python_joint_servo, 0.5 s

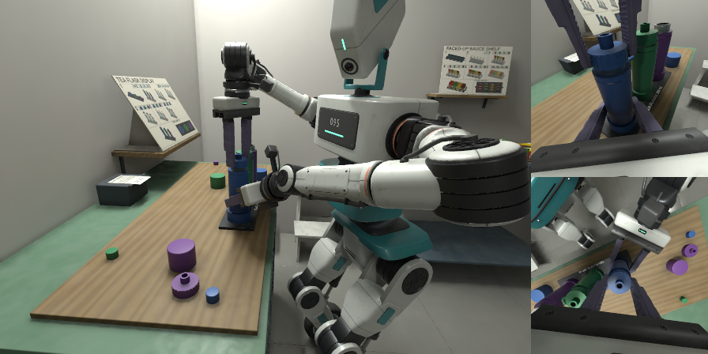R joints 118 13 -94 85 -63 95 -54, 429 -12 199, 0 0 -100, 81 59 0, 50. L joints 96 51 -112 126 -115 14 19, 428 -11 81, 30 -81 -50, -94 -34 0, 57. Torso joints 298. Base. Camera 563 660 394, -28 -90 -33, -96 30 2
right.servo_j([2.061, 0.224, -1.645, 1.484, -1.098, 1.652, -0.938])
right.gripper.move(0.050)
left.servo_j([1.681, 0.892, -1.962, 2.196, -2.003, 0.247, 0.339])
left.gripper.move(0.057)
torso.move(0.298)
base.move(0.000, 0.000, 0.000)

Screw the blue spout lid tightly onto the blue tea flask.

right.servo_j([2.170, 0.211, -1.792, 1.488, -0.981, 1.550, 0.086])
right.gripper.move(0.042)
left.servo_j([1.678, 0.893, -1.959, 2.196, -2.008, 0.248, 0.342])
left.gripper.move(0.046)
base.move(0.000, 0.000, -0.001)
